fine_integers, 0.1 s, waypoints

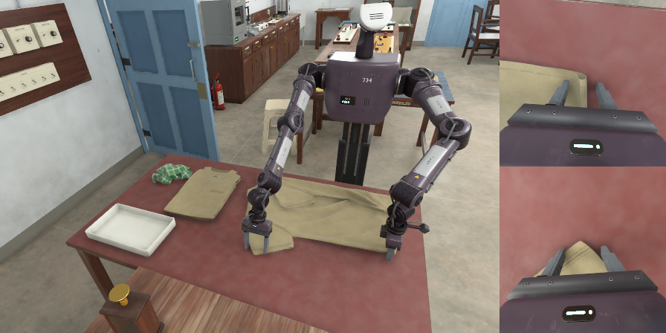R 727 -245 16, 31 3 -95, 1 -100 -3, 70. L 558 230 13, -3 0 -100, 100 3 -3, 52. Base. Camera 1441 124 932, -74 -38 -55, -41 91 -7
72707,-24511,1606,-30724,-126,-4881,6977,55849,22991,1332,-21691,-22429,420,5242,0,0,0

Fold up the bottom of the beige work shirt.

72610,-24584,1421,-30739,-115,-4894,6982,55828,23011,1179,-21687,-22439,416,5245,-4,-51,-5
